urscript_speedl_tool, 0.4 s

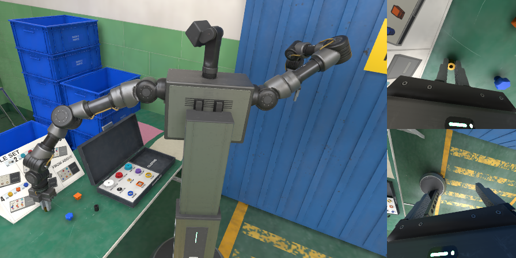R 577 545 1387, 0 100 0, 100 0 2, 110. L -648 1026 911, 0 100 -1, 98 0 -20, 17. Base. Camera 1845, 4 50 87, 100 -8 0

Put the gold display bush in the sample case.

speedl(in_tool([0.000, 0.000, 0.000, 0.00, 0.00, 0.00]), a=5) # right
rq_move(0) # right
speedl(in_tool([0.004, 0.086, -0.097, 0.00, 0.00, 0.00]), a=5) # left
rq_move(255) # left
set_base([0.000, 0.000, 0.000])
